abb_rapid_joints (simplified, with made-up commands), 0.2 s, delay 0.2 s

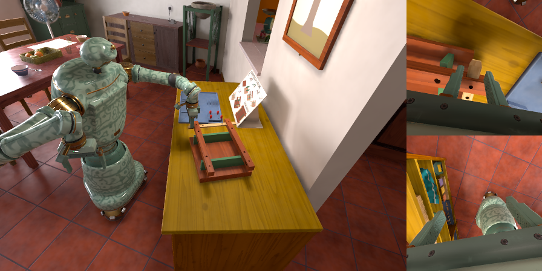R joints 155 88 -113 120 -133 145 -144, 387 -425 230, 0 0 -100, -86 -51 0, 110. L joints 99 19 -70 75 128 -133 -47, 610 108 136, 0 0 -100, -51 86 0, 38. Torso joints 186. Base. Camera 937 -794 851, -20 74 -64, 95 31 6
T_ROB_R: MoveAbsJ [154.7,87.7,-112.6,119.7,-132.8,145.4,-144.2], v10, fine, tool0;
T_ROB_R: g_MoveTo 110.0;
T_ROB_L: MoveAbsJ [98.9,18.8,-70.3,75.0,127.6,-132.8,-46.6], v10, fine, tool0;
T_ROB_L: g_MoveTo 37.7;
Set_torso [186.3];
Set_base [0.0,0.0,0.0];

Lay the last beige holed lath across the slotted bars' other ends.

T_ROB_R: MoveAbsJ [154.7,87.7,-112.6,119.7,-132.8,145.3,-144.1], v10, fine, tool0;
T_ROB_L: MoveAbsJ [102.3,18.6,-71.3,73.8,131.6,-134.6,-45.5], v80, fine, tool0;
Set_base [-0.1,0.0,0.0];
